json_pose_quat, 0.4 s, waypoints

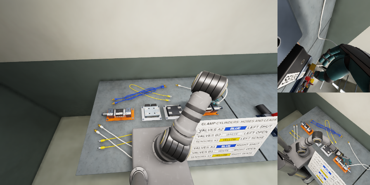R 324 -440 945, -45 -79 -41, 87 -50 0, 24, tips 13 21 104, 20 58 106, 5 58 105. Base. Camera 13 154 1543, 59 -3 -81, -6 -100 0
{"arm": {"position": [0.324, -0.440, 0.945], "rotation": [0.273, 0.727, 0.420, -0.470], "gripper": 0.024, "thumb": [0.013, 0.021, 0.104], "index": [0.020, 0.058, 0.106], "middle": [0.005, 0.058, 0.105]}, "base": [0.000, 0.000, 0.000]}

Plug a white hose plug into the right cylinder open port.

{"arm": {"position": [0.319, -0.441, 0.956], "rotation": [0.204, 0.793, 0.457, -0.349], "gripper": 0.008, "thumb": [0.014, 0.035, 0.101], "index": [0.019, 0.049, 0.104], "middle": [0.005, 0.050, 0.103]}}
